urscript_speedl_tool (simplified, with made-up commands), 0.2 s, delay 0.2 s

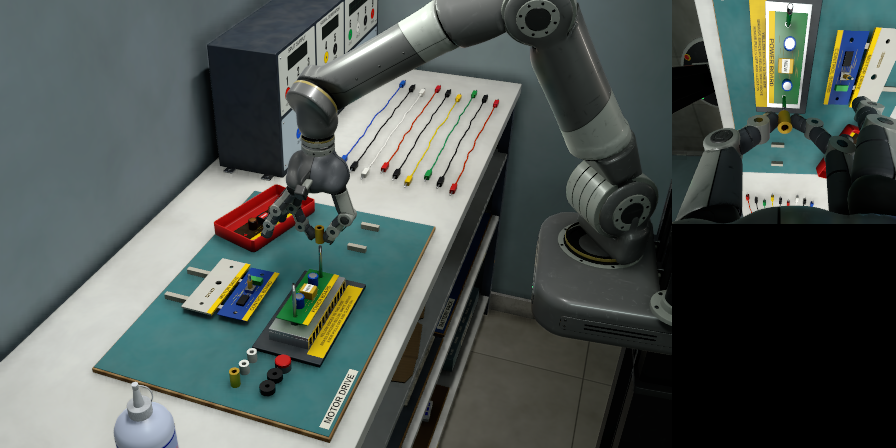R -38 817 1211, 0 100 0, -93 0 36, 13, tips 0 -19 176, 30 97 176, 0 18 178, -30 95 176. Base. Camera 992, -1 55 83, 100 1 0

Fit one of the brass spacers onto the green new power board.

speedl(in_tool([-0.001, -0.002, 0.026, 0.00, 0.00, 0.00]), a=5)
rq_move(255)
set_thumb([0.000, 0.000, 0.000])
set_index([0.000, 0.000, 0.000])
set_middle([0.000, 0.000, 0.000])
set_ring([0.000, 0.000, 0.000])
set_base([0.000, 0.000, 0.00])
